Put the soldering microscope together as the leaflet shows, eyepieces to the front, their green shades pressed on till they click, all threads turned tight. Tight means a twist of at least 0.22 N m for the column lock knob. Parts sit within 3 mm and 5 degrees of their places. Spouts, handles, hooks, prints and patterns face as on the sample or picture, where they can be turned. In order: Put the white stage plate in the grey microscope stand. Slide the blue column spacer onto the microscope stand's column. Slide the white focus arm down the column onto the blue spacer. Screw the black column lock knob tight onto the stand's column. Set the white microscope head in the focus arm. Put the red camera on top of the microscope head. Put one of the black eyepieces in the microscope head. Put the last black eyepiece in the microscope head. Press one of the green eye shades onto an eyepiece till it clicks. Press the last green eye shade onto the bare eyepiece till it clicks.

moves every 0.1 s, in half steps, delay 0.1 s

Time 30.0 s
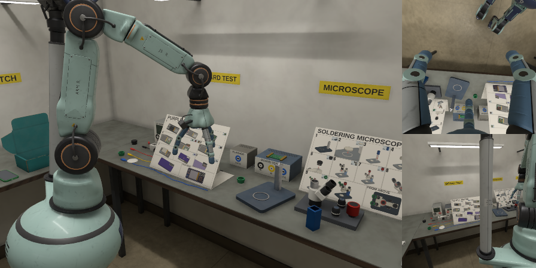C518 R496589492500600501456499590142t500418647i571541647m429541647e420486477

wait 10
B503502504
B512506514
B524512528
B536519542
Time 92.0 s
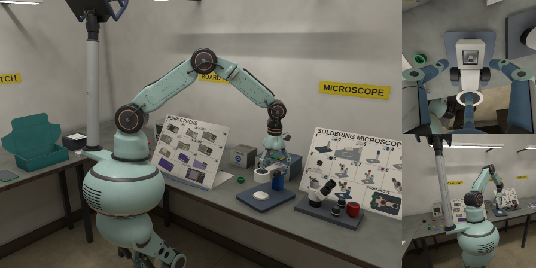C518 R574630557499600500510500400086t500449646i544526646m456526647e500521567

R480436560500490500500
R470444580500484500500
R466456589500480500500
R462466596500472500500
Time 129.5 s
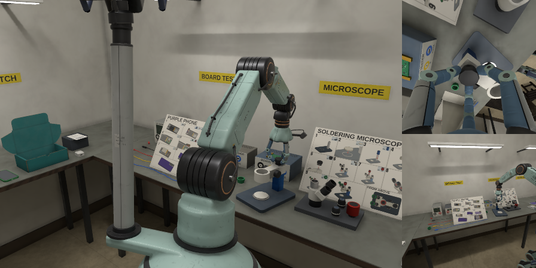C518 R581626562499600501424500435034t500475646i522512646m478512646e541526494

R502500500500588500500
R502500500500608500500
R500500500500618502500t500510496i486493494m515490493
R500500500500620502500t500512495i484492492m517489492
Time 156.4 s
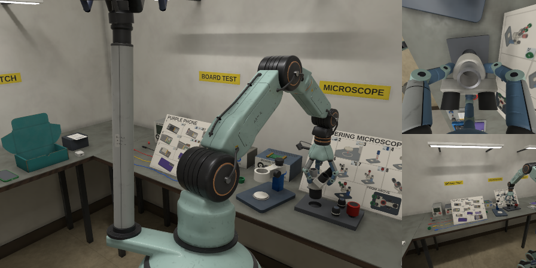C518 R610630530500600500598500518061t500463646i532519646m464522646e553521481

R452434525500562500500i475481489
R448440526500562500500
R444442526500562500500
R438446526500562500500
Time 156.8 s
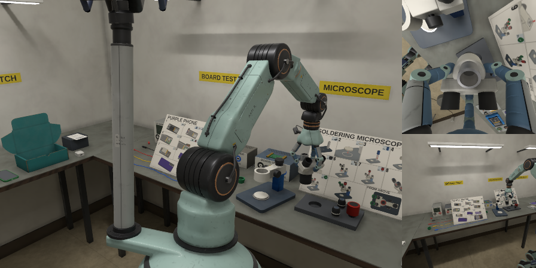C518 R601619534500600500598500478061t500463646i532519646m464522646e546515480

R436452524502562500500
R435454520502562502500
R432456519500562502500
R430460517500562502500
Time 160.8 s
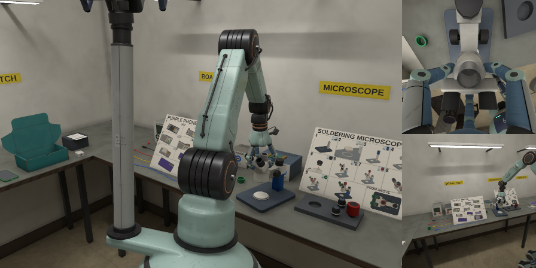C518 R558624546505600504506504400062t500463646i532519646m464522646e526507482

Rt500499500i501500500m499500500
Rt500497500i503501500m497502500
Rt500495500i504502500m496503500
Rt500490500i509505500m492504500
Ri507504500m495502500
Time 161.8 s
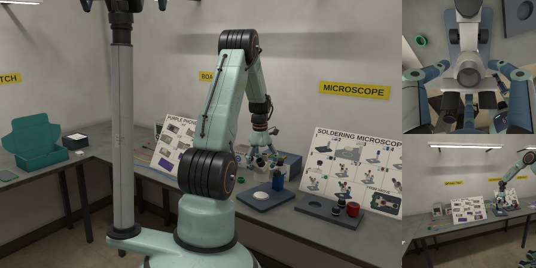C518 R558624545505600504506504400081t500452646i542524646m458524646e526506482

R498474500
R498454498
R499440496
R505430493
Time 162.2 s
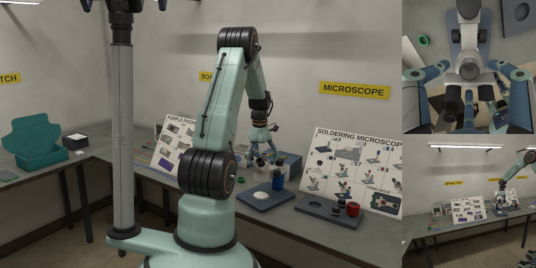C518 R557618545505600504506504400080t500452646i541524646m459524646e524504479

R516428488498498500500
R542440477498490500500
R568460463498482502500
R586486455497478503500
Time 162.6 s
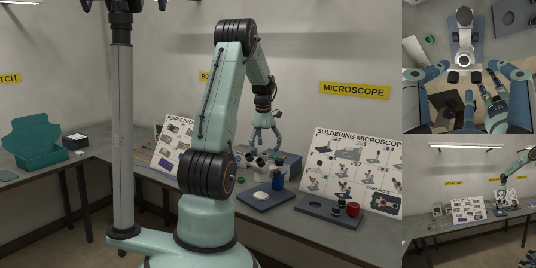C518 R561604542505600504510503401080t500452646i541524646m459524646e523499472

R592508453496476501500
R590526454496474501500
R591534456497474503500
R589538456498474502500
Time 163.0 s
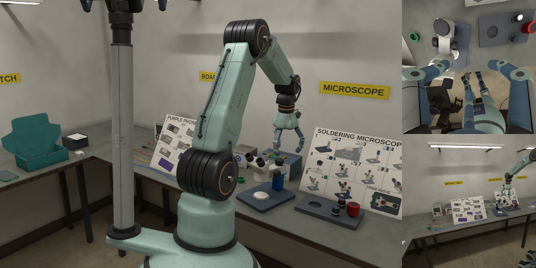C518 R581604533503600503527502404080t500452646i541524646m459524646e531501471

R591540456498474500500
R589538458498474500500
R590536460498474500500
R590538460498474500500
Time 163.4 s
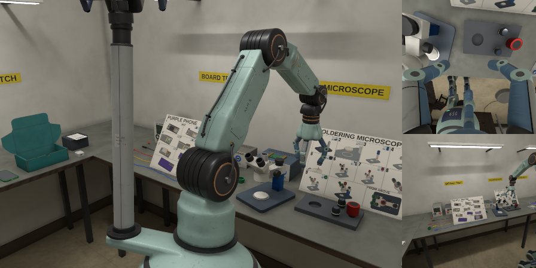C518 R600613523500600501546501411080t500452646i541524646m459524646e543508472

R590540460498474500500
R588544463498474500500
R584548463500474500500
R581556466500474500500
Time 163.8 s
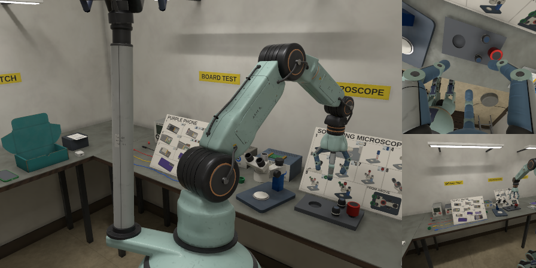C518 R622623514499600500564501423080t500452646i541524646m459524646e560521472

R575562467500474498500
R558560475502480498500
R539554481502488498500
R520540489500492498500
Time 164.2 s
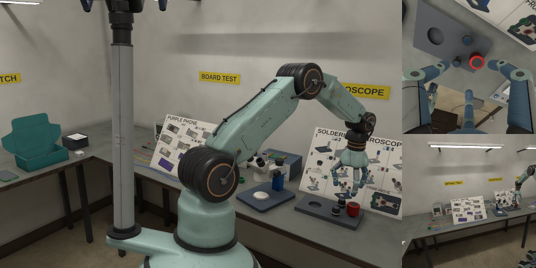C518 R636634509499600500575501434080t500452646i541524646m459524646e569531472

R507526496
R502512500
hold
R500500500
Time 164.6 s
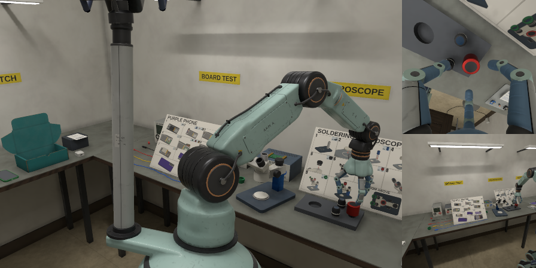C518 R638640507499600500578500437080t500452646i541524646m459524646e571535472

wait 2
Rt500512500i490494500m510494500
hold
Rt500502500i497498500m503498500
Rt500508498i489493497m511493497
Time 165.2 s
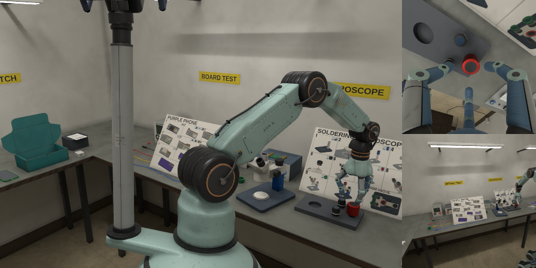C518 R638640507500600500577500437062t500461646i534520647m466519647e571535472

Rt500503500i496498499m504498499
Rt500512497i486492496m514492496
Rt500501501i498499501m502499501
Rt500498501i504502502m496502502
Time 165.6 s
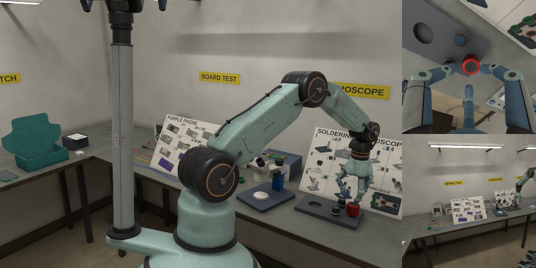C518 R638640507500600500577500437044t500468645i525515644m475514644e571535472

hold
Ri505503501m495503501
hold
hold
hold
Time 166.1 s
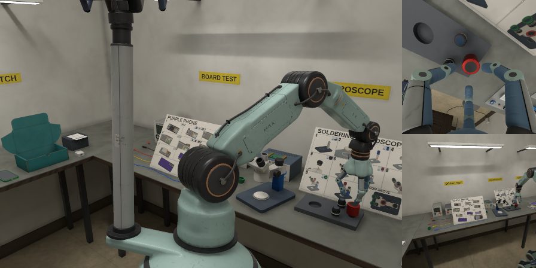C518 R638640507500600500577500437056t500464646i531518647m469518647e571535472

R502508502
R504518501
R504532501
R504542501
R504542501
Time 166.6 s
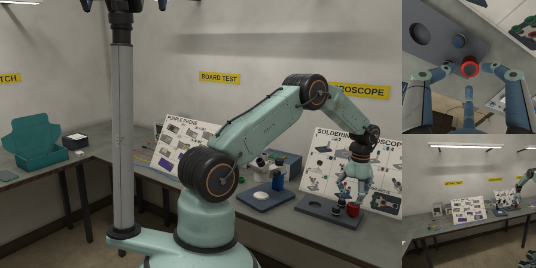C518 R639644507500600500577500437056t500464646i531518647m469518647e573538473

R502534502
R500524502
R500518500
hold
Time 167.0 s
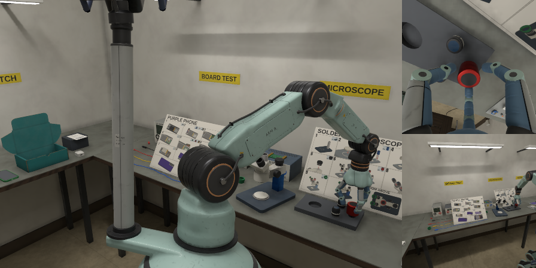C518 R640652508499600500577500437056t500464646i531518647m469518647e575543474

R500502500
hold
hold
Rt500504500i496498500m504498500
hold
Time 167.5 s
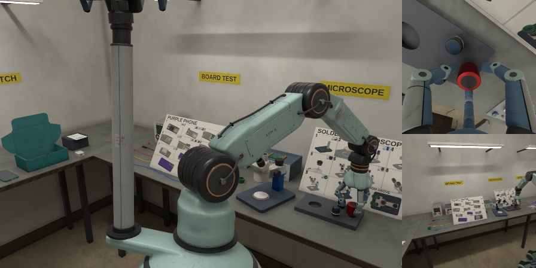C518 R640653508500600500577500437056t500464646i531518647m469518647e575544474

Rt500504500i496498500m504498500
Rt500504500i496497500m504498500
Rt500504500i496497500m504498500
Rt500504500i496497500m504498500
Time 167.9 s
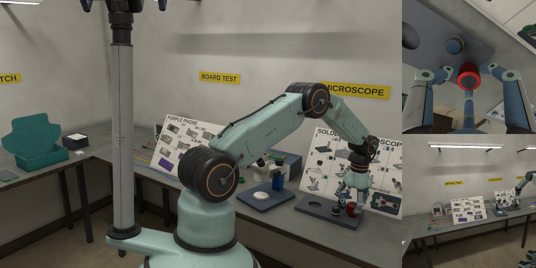C518 R640653508500600500577500437045t500470646i526515647m473515647e575544474

Rt500504500i496498500m501499500
Rt500499500i495498500
Rt500504499i494497498m507496498
Rt500512496i485491493m517490493
Rt500516494i482489490m521488490
Ri482490491
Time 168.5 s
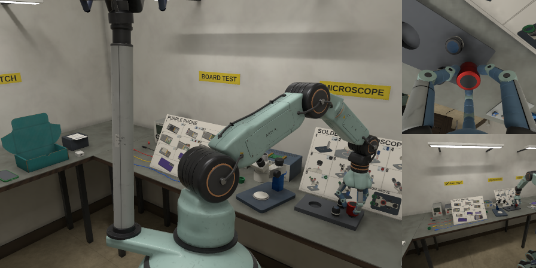C518 R640653508500600500577500437038t500473646i523512646m476514647e575544474

hold
Rm519489491
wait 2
R500486500
R498470500
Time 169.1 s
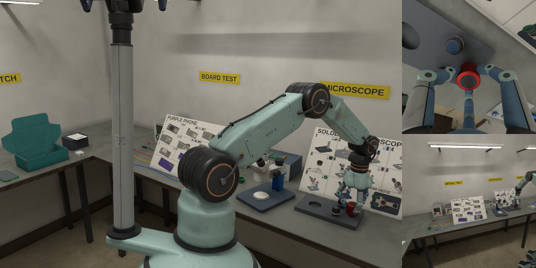C518 R640652508500600500577500437038t500473646i522512646m476514646e575543474

R493448504
R483432508500498500500
R465416520500494500500t500516493i481491490m520488490
R449412527500490500500t500518492i478489489m523486488
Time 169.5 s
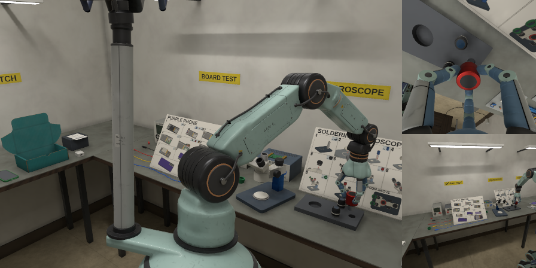C518 R637641509500600500578500438038t500473646i522512646m476514646e572537473

R438414534500488500500t500520491i476488487m525485486
R432420537500488500500t500520491i475487486m526484485
R429426540500488502500
R425428541500488502500
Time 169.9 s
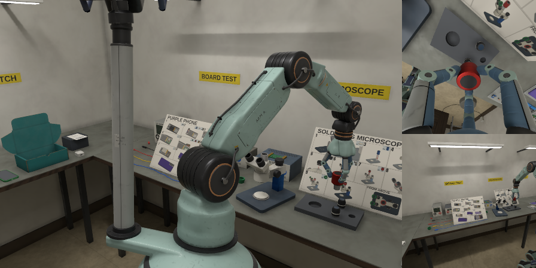C518 R623622516501600500583500445037t500474646i522512646m476514646e560522473

R423430541500488500500
R421430542500486500500
R423434541500486502500
R423434543500488502500
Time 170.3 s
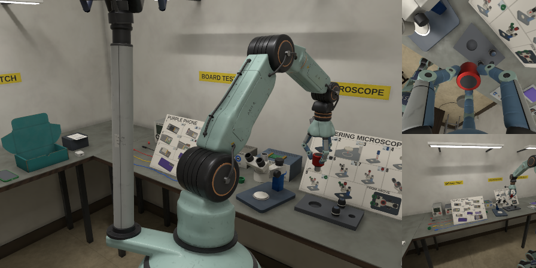C518 R606607525501600501588500453037t500474646i522512646m476514646e547511473

R421436544500488500500
R418442544500488500500
R414452547500488502500
R410462548498488502500
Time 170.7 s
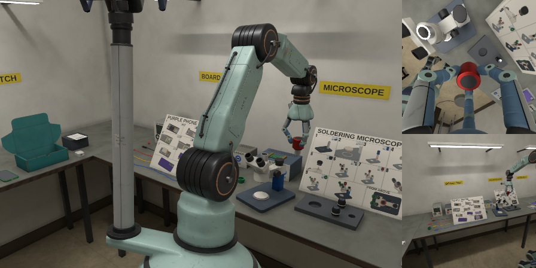C518 R588594534501600501592500462037t500474646i522512646m476514646e536504472

R409476550500488500500
R409492550500488500500
R421512544500490502500
R442528533500492502500
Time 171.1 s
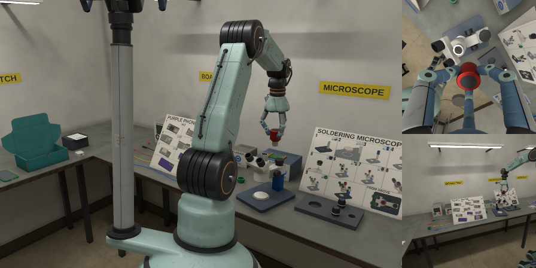C518 R569591545501600500595499470037t500474646i522512646m476514646e527501473

R467532517
R487526507
R498514500
hold
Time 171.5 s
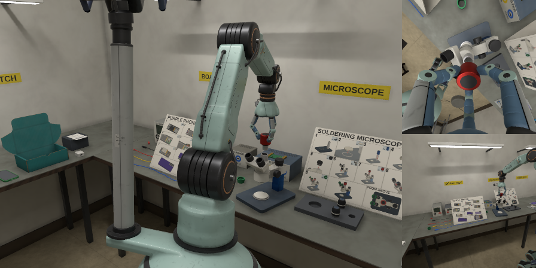C518 R562597548500600500596500472037t500474646i522512646m476514646e525502476

hold
hold
hold
R500510502
R499520504498500500500
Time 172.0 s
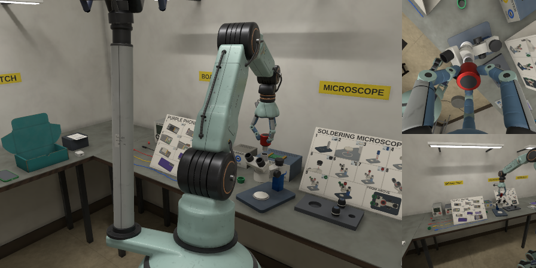C518 R562597548500600501596500472037t500474646i522512646m476514646e525502476

R499524504
R498524502498500500500
R498528500
R498528500
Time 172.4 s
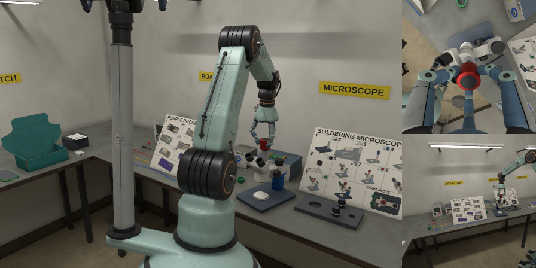C518 R562602549500600499596500472037t500474646i522512646m476514646e526504478

R500524502
R500516500
R500508500
hold
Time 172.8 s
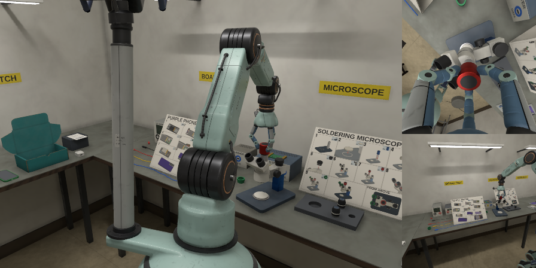C518 R562607549500600499596500472037t500474646i522512646m476514646e527506480

R500502500
hold
Rt500515494i481490491m520487490
Rt500505498i493496497m507495497
Rt500499500i501500500m499500500
Rt500497500i503502500m498502500
Rt500495500i504502500m496502500
Rt500493500i507504500m495503500
hold
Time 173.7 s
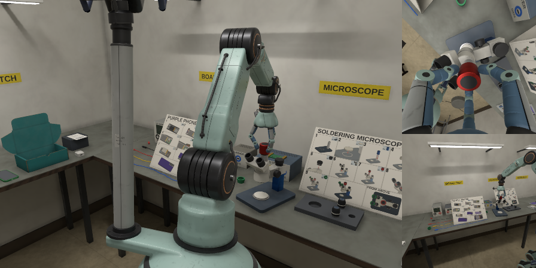C518 R562607549500600499596500472048t500468646i527515646m472516646e527506480

Rm498501500
Ri501501500
hold
hold
R500488500i501501500m499500500
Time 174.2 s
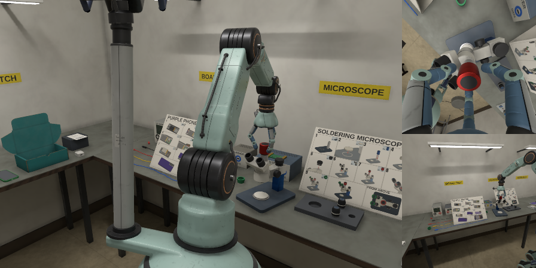C518 R562607549500600499596500472054t500465646i530517646m470517646e527506480

R500472500
R505454497
R514442491
R538448475500502500500
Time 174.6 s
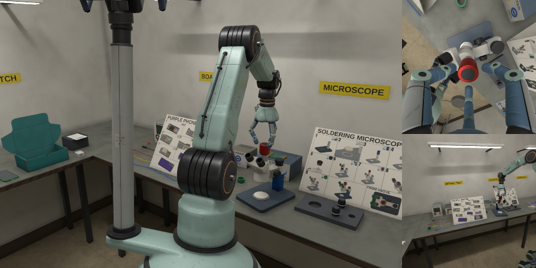C518 R563600548500600499596500472055t500465646i531518646m469517647e526504478

R561466458500504500500
R578494446500506500500
R586520443500508500500
R584542443500510500500
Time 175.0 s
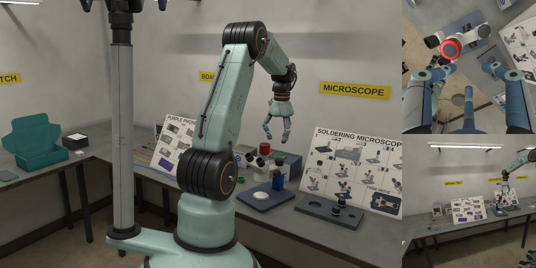C518 R577595539500600500595500469056t500465646i531518646m469517647e529502473

R580554446500508500500
R577562449500508500500
R575564449500508500500
R575566449500508498500
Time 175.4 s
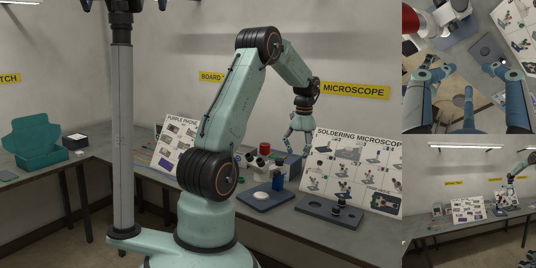C518 R596608527499600500593501462056t500465646i531518646m469517647e541507473

R575566451500508498500
R573568451502508498500
R571572452502510500500
R566574457500508500500
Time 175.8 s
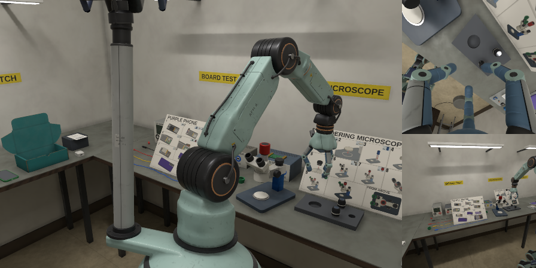C518 R613623516499600501590501456056t500465646i531518646m469517647e553515473

R561578460500508498500
R547574469500506498500
R532564477500504498500
R520548488
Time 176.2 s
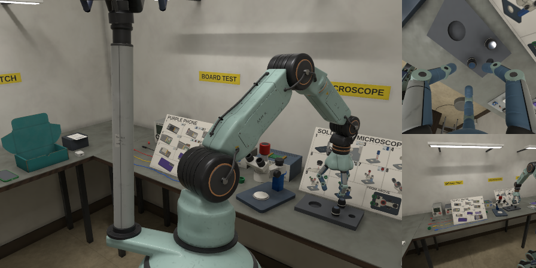C518 R623639509499600501588501452056t500465646i531518646m469517647e563525473

R509532494
R502514500
R498504500
hold
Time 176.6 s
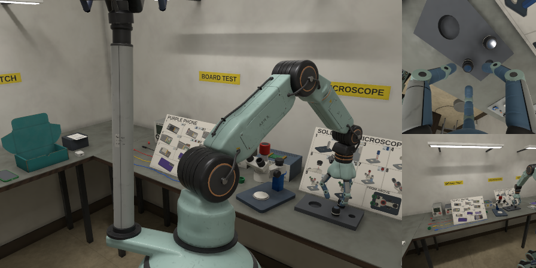C518 R625643509500600501588500452056t500465646i531518646m469517647e565528474

hold
hold
R500512498t500504500i496498500m504498500
R498526498
R496542499t500504501i496498500m504498500
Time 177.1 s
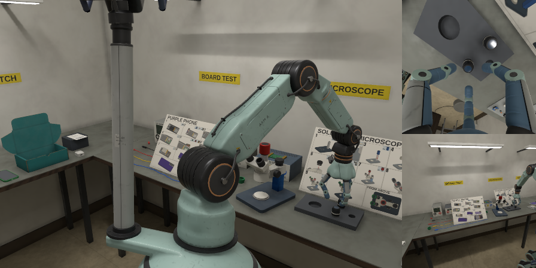C518 R624644508500600501588500452054t500465646i531518646m469517647e565528474

R496548499t500499501i500499500m501500500
R498540498t500505499i493496498m508496498
R500528500t500502500i498499500m502499500
R500514500t500509498i491495497m509495497
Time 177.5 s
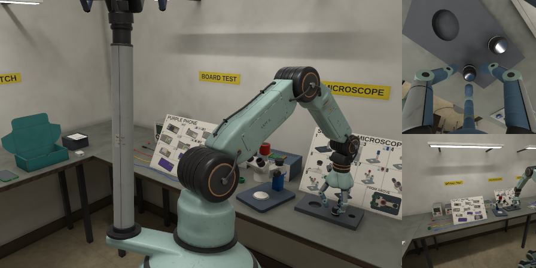C518 R624653508500600500588500452046t500469647i527515646m474515646e567533476

R500504500t500499501i501501501m499501501
Rm498501501
Ri504502502
Rt500505500i498498501m503498501
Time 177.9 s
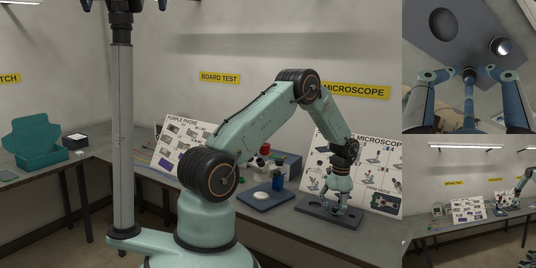C518 R624655508500600500588500452039t500472646i524514646m477513646e568534476

hold
Ri496498500
Rt500505500i495498500m505497500
Rt500505500i495498500m505497500
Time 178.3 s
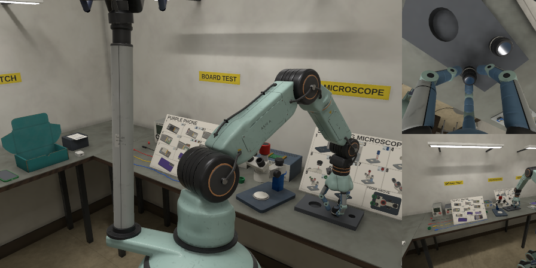C518 R624655508500600500588500452033t500476646i522512647m479512647e568534476

Rt500505500i496497500m505497500
Rt500505500i495497500m501499499
Rt500507496i490494495m511494494
Rt500515492i481489488m521488487
